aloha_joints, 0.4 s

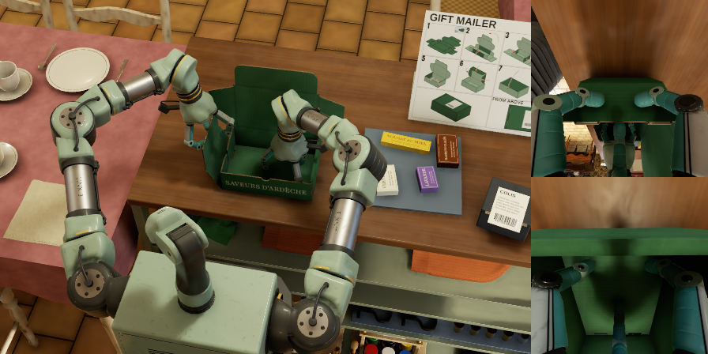R joints 105 9 -121 68 -88 83 54, 589 -64 17, -1 1 -100, -88 48 1, 81, tips 0 -48 147, 42 24 146, -43 24 147. L joints 108 29 -106 75 -90 91 47, 584 134 120, 1 -26 -96, 85 51 -13, 46, tips 0 31 133, 27 -16 133, -27 -15 133. Torso joints 293. Base. Camera -602 -294 1555, 60 15 -79, 21 -98 -3
[1.882, 0.505, -1.846, 1.317, -1.565, 1.592, 0.825, 0.32, 0.000, 0.031, 0.133, 0.027, -0.016, 0.133, -0.027, -0.015, 0.133, 1.826, 0.165, -2.112, 1.179, -1.532, 1.456, 0.943, 0.57, 0.000, -0.048, 0.147, 0.042, 0.024, 0.146, -0.043, 0.024, 0.147, 0.293, 0.000, 0.000, 0.000]

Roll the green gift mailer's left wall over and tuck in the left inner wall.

[1.942, 0.599, -1.893, 1.268, -1.567, 1.699, 0.642, 0.33, 0.000, 0.032, 0.133, 0.027, -0.015, 0.132, -0.027, -0.016, 0.133, 1.796, 0.155, -2.124, 1.186, -1.552, 1.419, 0.978, 0.57, 0.000, -0.048, 0.147, 0.033, 0.024, 0.148, -0.047, 0.028, 0.148, 0.292, 0.000, 0.000, 0.000]
